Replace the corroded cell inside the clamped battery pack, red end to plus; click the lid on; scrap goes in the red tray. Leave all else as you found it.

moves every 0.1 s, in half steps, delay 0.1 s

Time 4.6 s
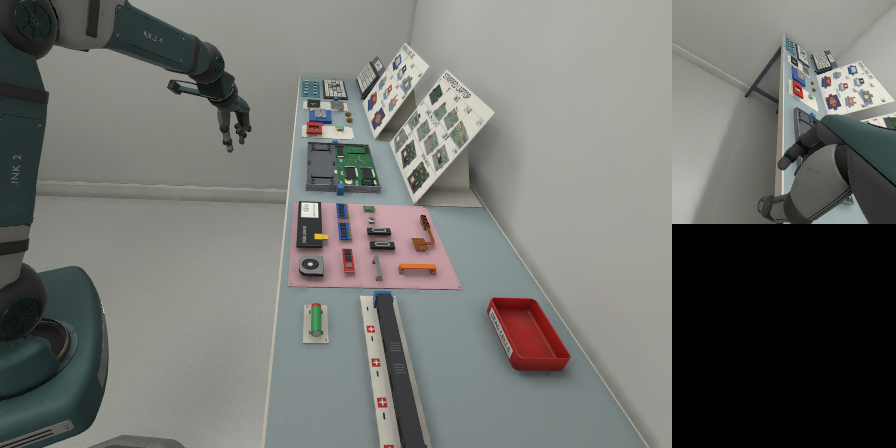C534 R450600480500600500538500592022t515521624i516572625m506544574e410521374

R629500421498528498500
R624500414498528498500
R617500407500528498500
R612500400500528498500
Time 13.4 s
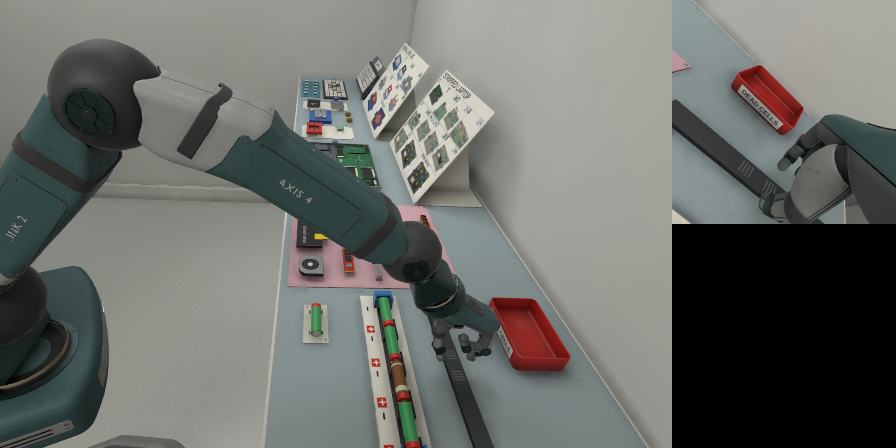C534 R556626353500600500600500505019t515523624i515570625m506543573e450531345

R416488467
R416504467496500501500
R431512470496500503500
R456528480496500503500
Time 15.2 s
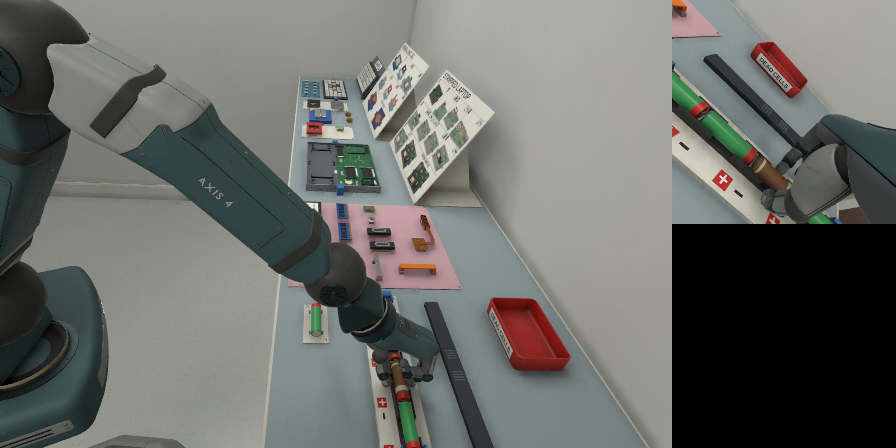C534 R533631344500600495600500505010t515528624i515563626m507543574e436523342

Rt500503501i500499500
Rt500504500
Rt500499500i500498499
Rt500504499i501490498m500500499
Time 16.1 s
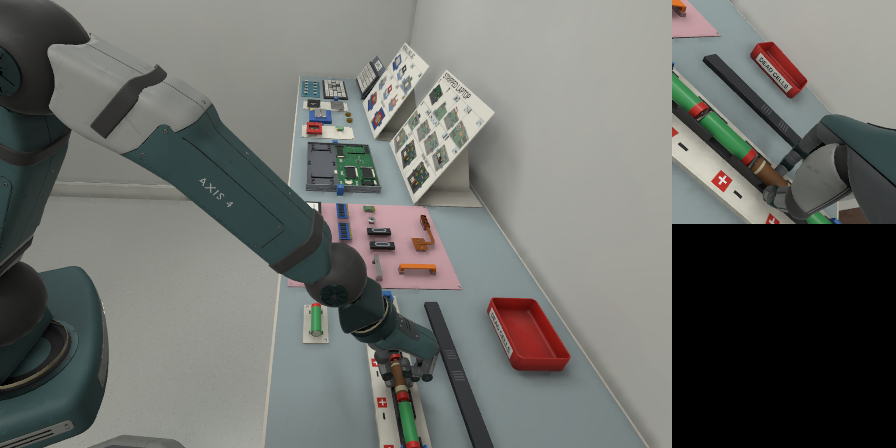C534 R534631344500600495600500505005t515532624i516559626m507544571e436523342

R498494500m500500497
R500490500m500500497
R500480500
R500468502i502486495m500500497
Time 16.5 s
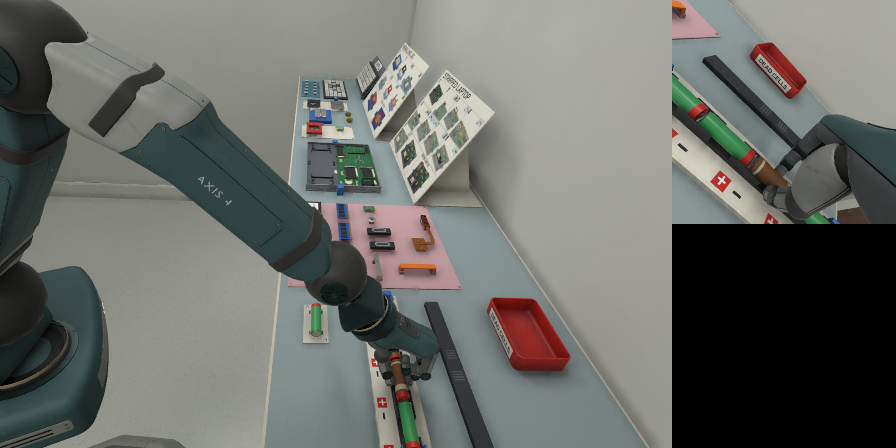C534 R534630344500600495600500505005t515531624i516559626m507544568e436523342

R511458506500498500500
R526454514m500500497
R555464528500494500500
R585484541500492500500
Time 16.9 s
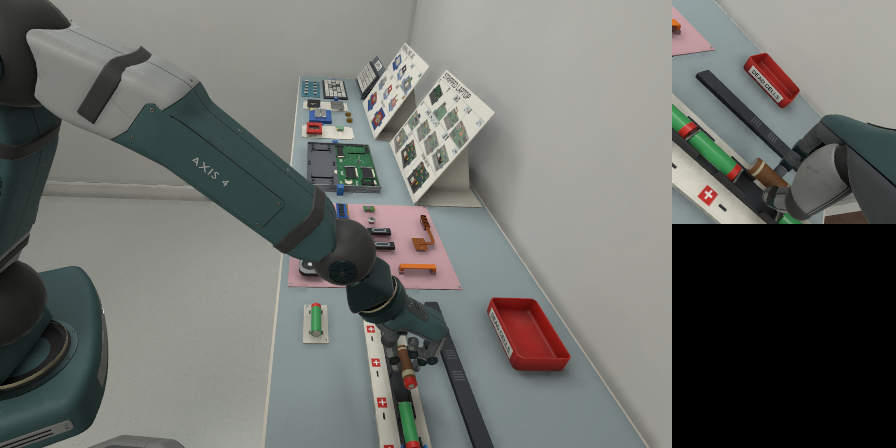C534 R536621345500600495600500506005t515531624i516558626m507544565e433521342

R605500550500492500500t502513497m500501499
R612504555500492500500
R610502556500492498500
R610502556500492498500
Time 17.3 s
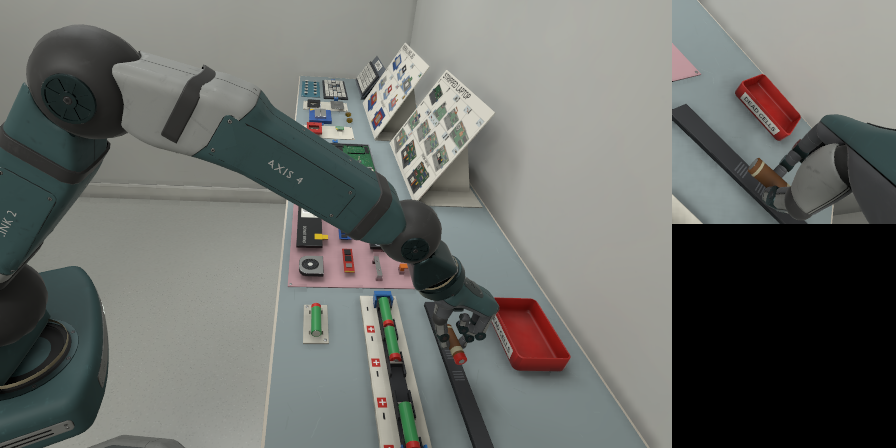C534 R554620354500600495599501511006t515530624i516558626m507544563e449531345

R603504551500494498500
R592506546500494498500
R579506540
R566508534502496498500
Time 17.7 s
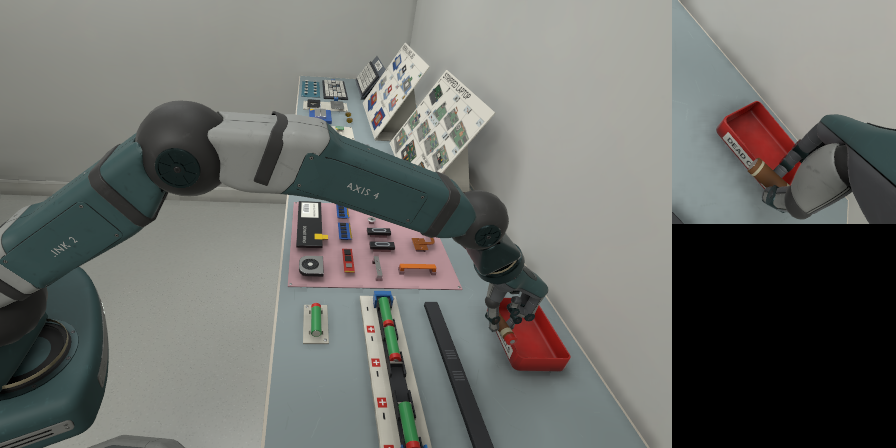C534 R577620364500600495599501517006t515530624i516558626m507545563e466548350

R551508527
R540506520500498498500
R526504512
hold
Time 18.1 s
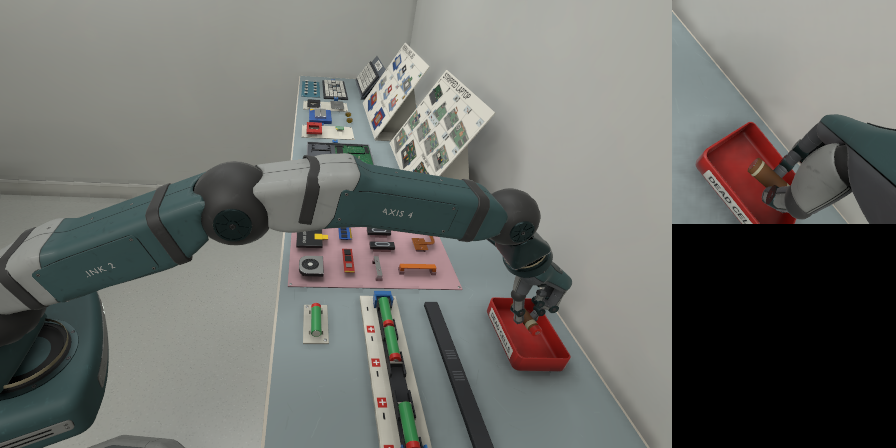C534 R591622371500600495598501519006t515530624i516558626m507545563e476566353

hold
hold
R500502500
R502518502
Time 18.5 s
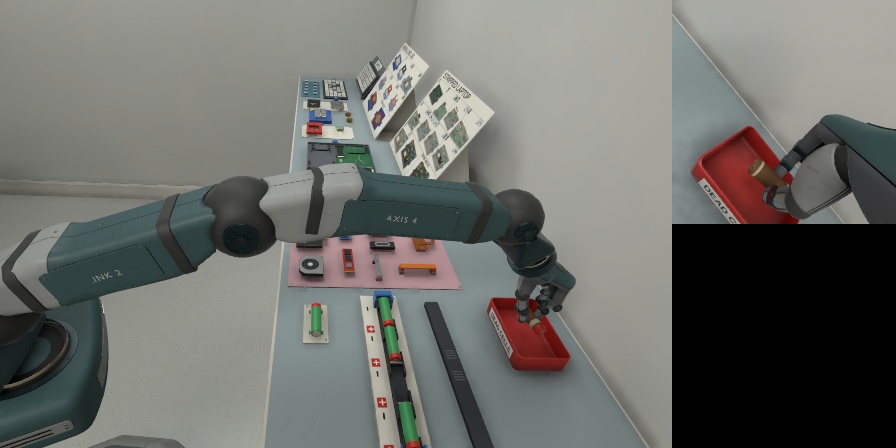C534 R593622372501600495598500520006t515530624i516558626m507545563e477568353

R502534502
R503542504
R503538504500500498500
R502534502
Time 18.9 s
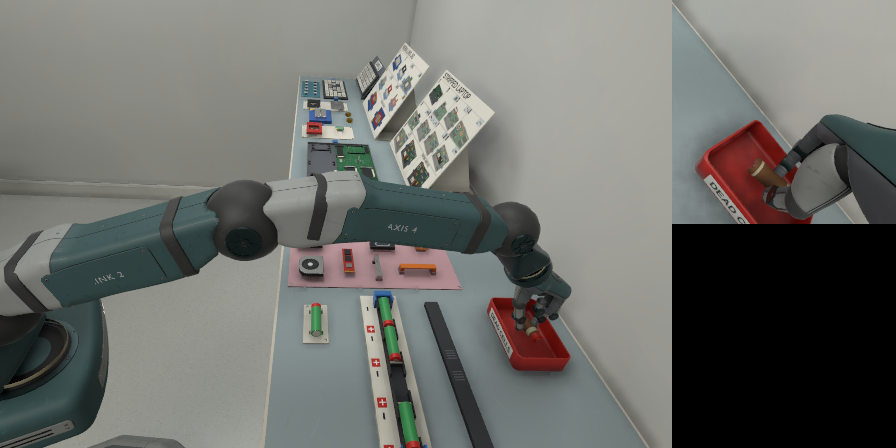C534 R593628373501600495598500520006t515530624i516558626m507545563e478570353

R502526502500500500500
R500514502
hold
hold
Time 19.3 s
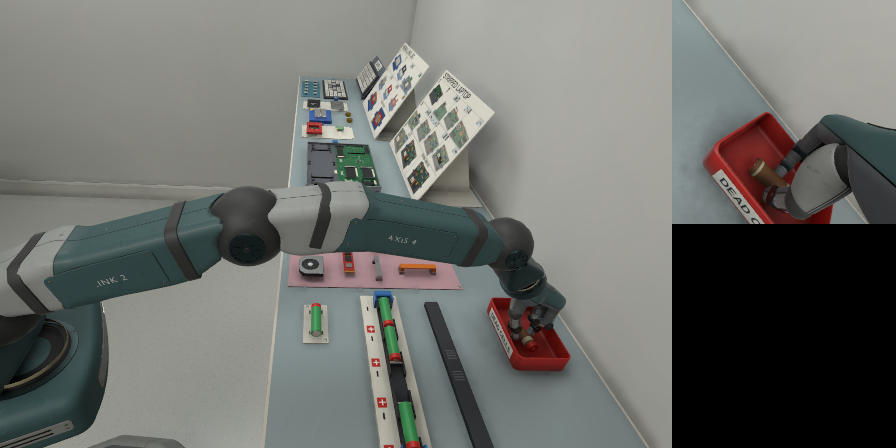C534 R594634373501600496598500520006t515530624i516558626m507545563e478572354

hold
R500500500t501507498i501494498
R500498500t500501500i500499500
R500496500t500498500i500502500
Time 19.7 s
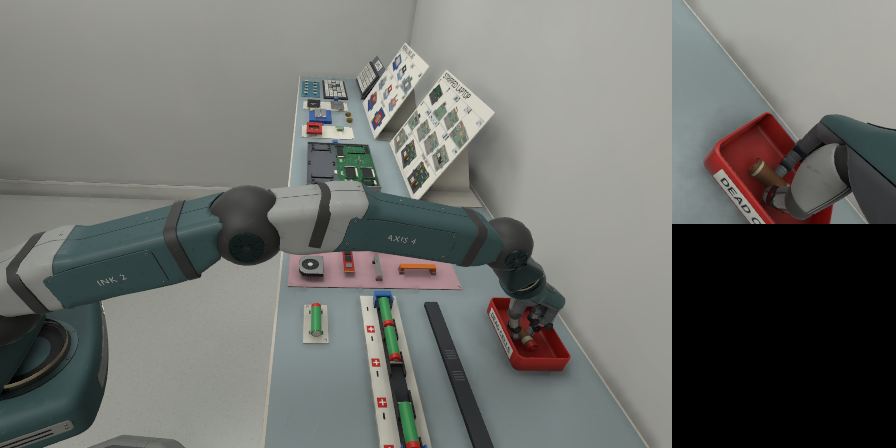C534 R593634373501600496598500520006t515530624i516558626m507545563e478572354

R500492500t500496500i499504500
R500474500t500494499i499509499m500500502
R498452500498498500500t500495500m500497504
R486436502493490505500t500499500i500505500m500499507
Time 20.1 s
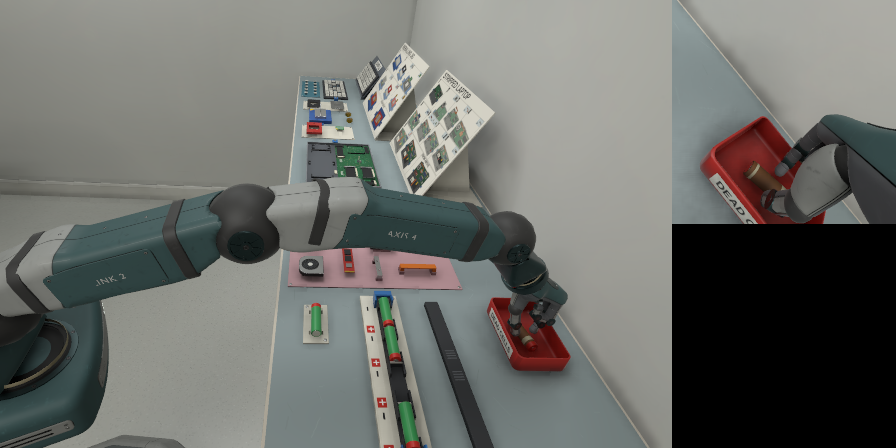C534 R593630373501600495598500520014t515525624i515564626m507545564e478571354

R472434504483478511500t500502500i500501500m500500504
R448452506474460518500m500500505
R429476509466446526500m499500505
R419490511464436528500
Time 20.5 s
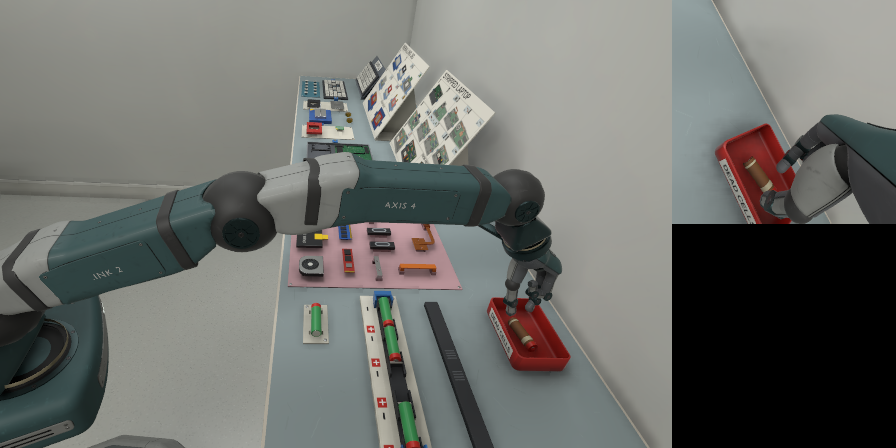C534 R585618373494598480591514540014t515526624i515567625m507543570e476568355

R416498509466430530500
R414500505468428531500m500501502
R412502504473426533500
R413504503477426534500
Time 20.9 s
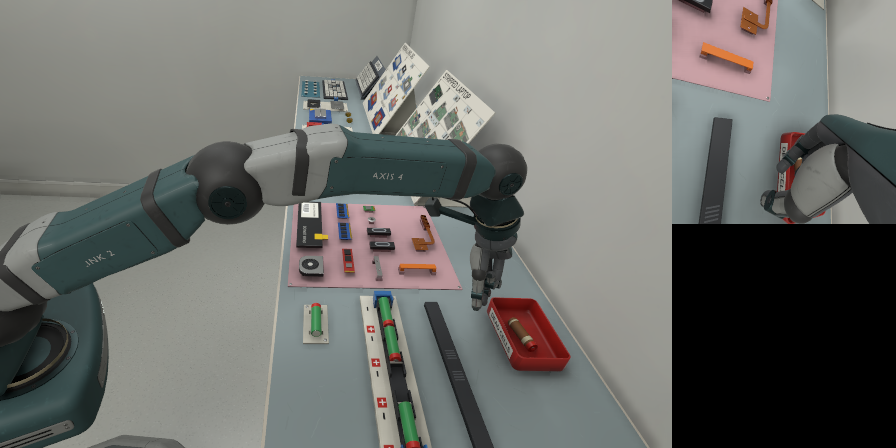C534 R567617374492588453554544572014t515526624i515567625m506543574e472560358

R413502503481426535500
R415502503485426535500
R415502501489424536500
R415502501494424537500
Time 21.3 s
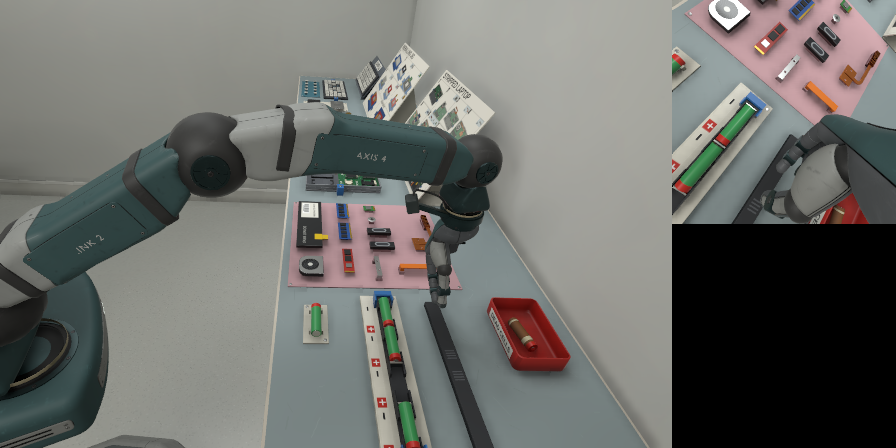C534 R549617374503580440497560580014t515526624i515567625m506544574e467552360

R417502501498424539500
R417500499500426540500
R417500499504428542500
R417500499509428543500
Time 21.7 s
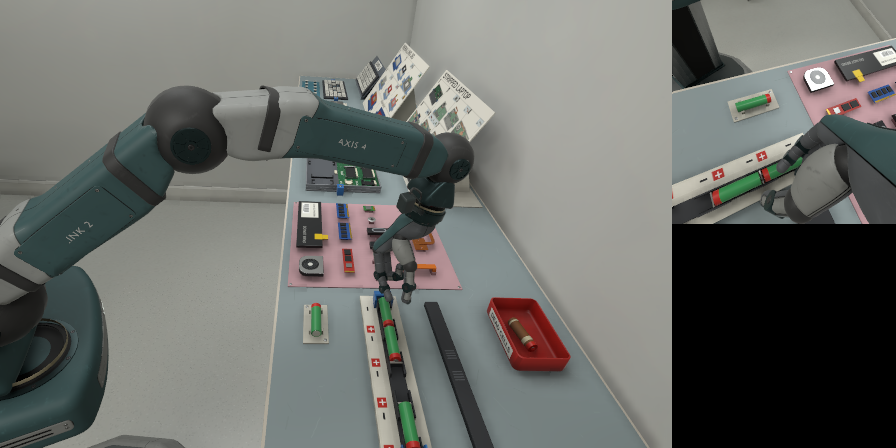C534 R532617374514582444440552561014t515526624i515567625m506544574e461545362

R417500501513428545500
R417498501517432544500
R419498498519438544500
R429500499518446540500
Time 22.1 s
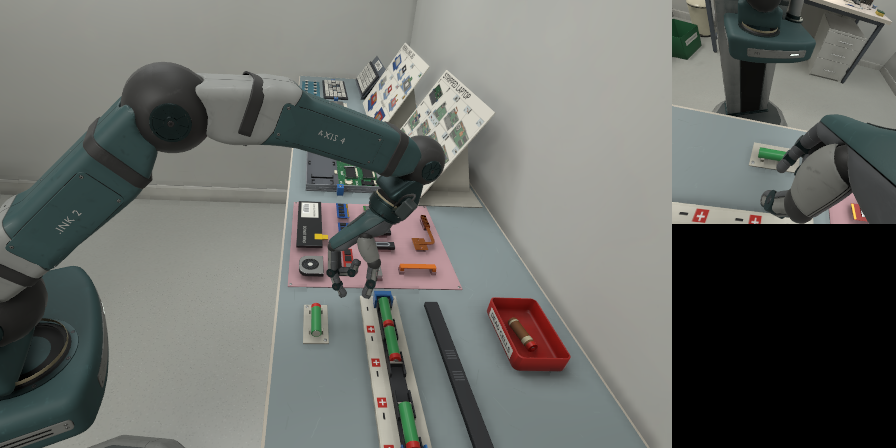C534 R516617376513590459407526528014t515526624i515567625m506544574e456540363

R441506499518456536500
R459524498512472526500
R477538497506484515500
R490528500503494508500
